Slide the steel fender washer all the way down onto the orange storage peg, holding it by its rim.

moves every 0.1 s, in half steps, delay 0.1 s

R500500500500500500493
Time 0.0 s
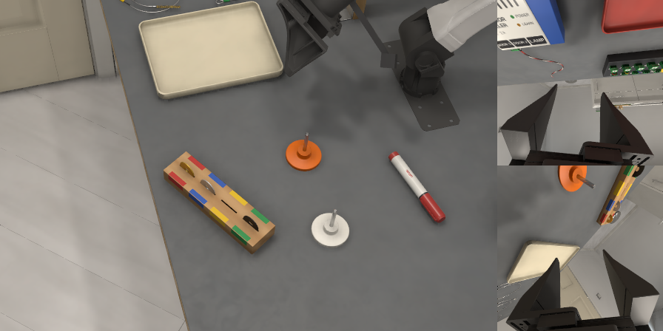C557 R527748455434572479476453415075 L567751312438577485503483401075

R485492492503494506500
R463480481510486517493
R440472458516472526500
R416468433523458533493
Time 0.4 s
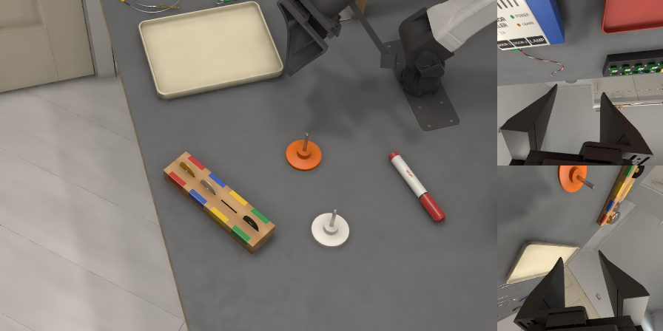C557 R527749453435572478480455413061 L567751312438577485503483401075

R395464412528446541500
R380462395531436546493
R375464382531426548500
R375472372533418550493
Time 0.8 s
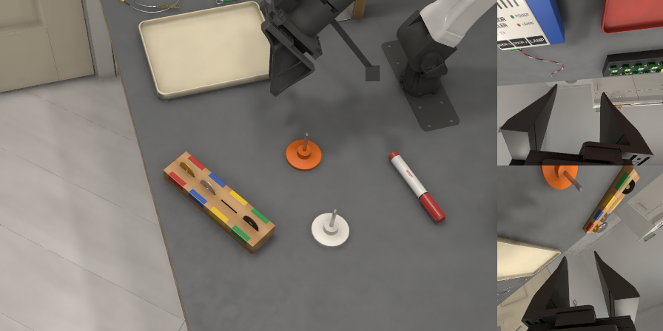C557 R517748441435569468507464407047 L567751312438577485503483401075

R379478369533412550500
R387488370533410550500
R403498382531412548500
R417508400528418545500
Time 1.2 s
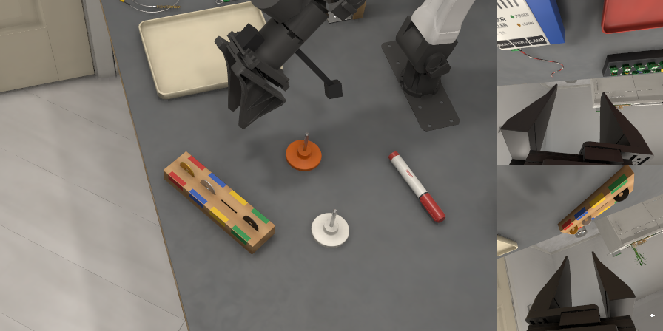C557 R503749425439565455544481412040 L567751312438577485503483401075

R436514420524428539500
R451516440519440532500
R463512455514454526500
R473504465509466519500
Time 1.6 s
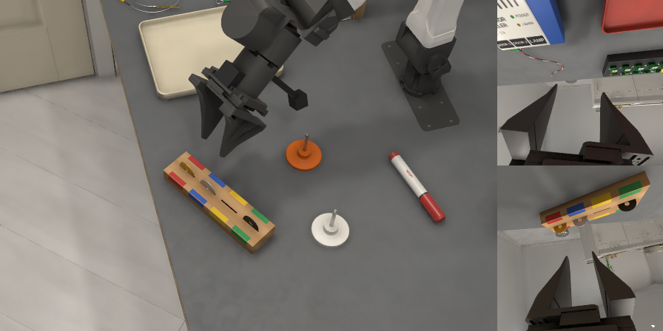C557 R497754417445564446567495426040 L567751312438577485503483401075

R478498473
hold
hold
hold
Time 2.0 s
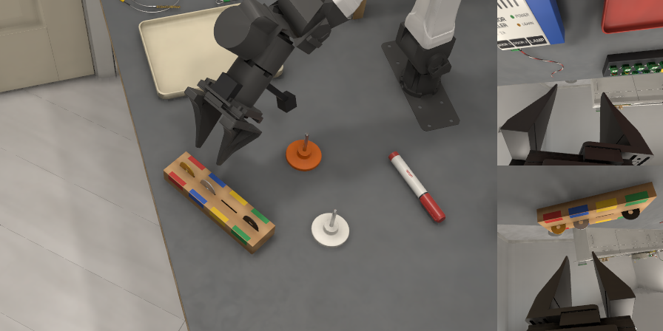C557 R496755416447564444572500431040 L567751312438577485503483401075

hold
R487498478497496505500
R486510474496498501500
R492532471495498497500
R496552472497498492500
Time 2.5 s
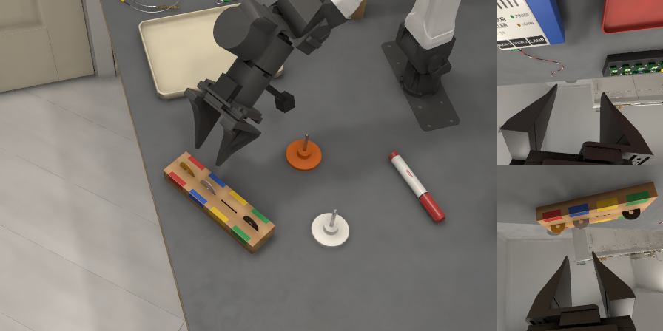C557 R496756415447564444573500432040 L567751312438577485503483401075

R501564476497498492500
R503570479499498492500
R508572483
R512570486499498492500
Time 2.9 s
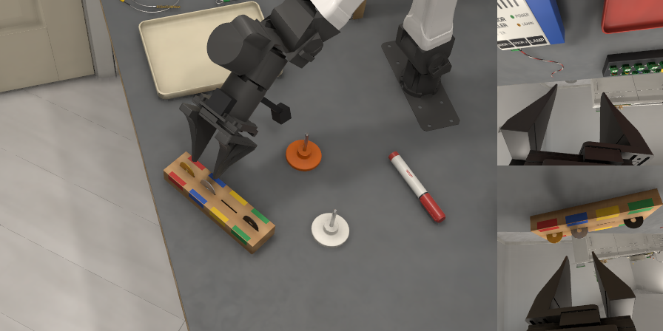C557 R495762413449565444573498432040 L567751312438577485503483401075

R511558488
R509544491
R505530491498500498500
hold
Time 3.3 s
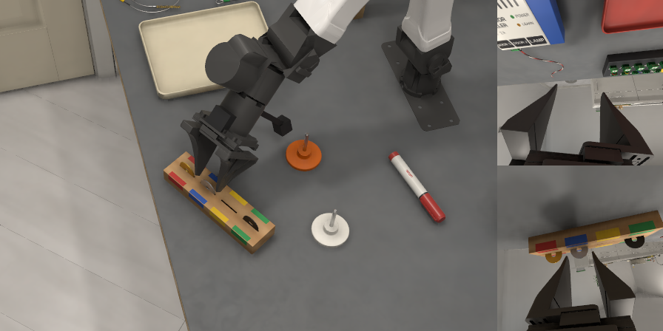C557 R496769413451567444573497432040 L567751312438577485503483401075

hold
hold
R501516494
R499516494
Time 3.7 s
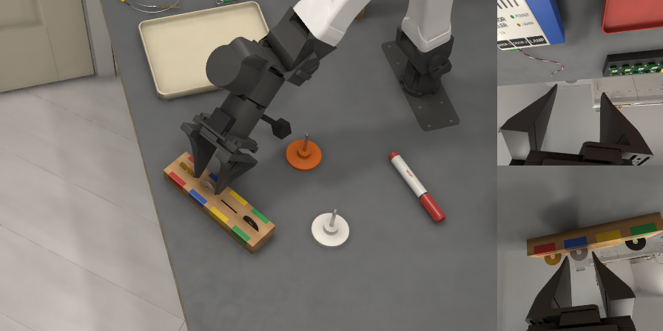C557 R496769412451566444573497432040 L567751312438577485503483401075

R499518494497502496500
R499520494
hold
R497516492
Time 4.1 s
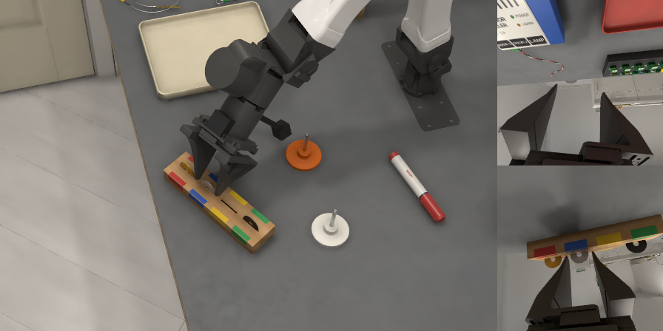C557 R496771412451566444573496432040 L567751312438577485503483401075

hold
hold
R501514496
R501514496499500496487
